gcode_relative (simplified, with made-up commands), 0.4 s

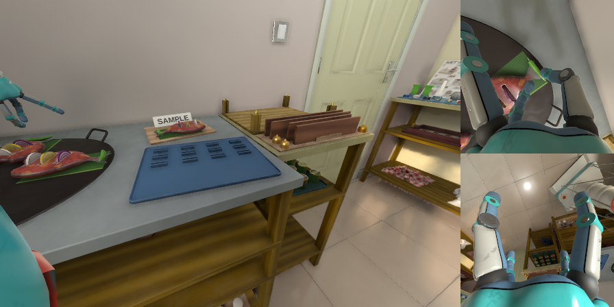R 301 -379 313, 0 0 -100, 0 100 0, 126, tips 0 -73 123, 72 0 123, 0 72 123, -72 0 123. L 126 864 76, 11 21 -97, 27 93 24, 18, tips 0 16 123, 96 0 109, 0 -16 123, -96 0 108. Base. Head 40 27. Camera 147 59 222, 68 57 -45, 64 -77 0

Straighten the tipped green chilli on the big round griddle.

T2 G91 G1 X22.0 Y11.9 Z-25.4 A1.5 B1.8 C-9.5 S17.6
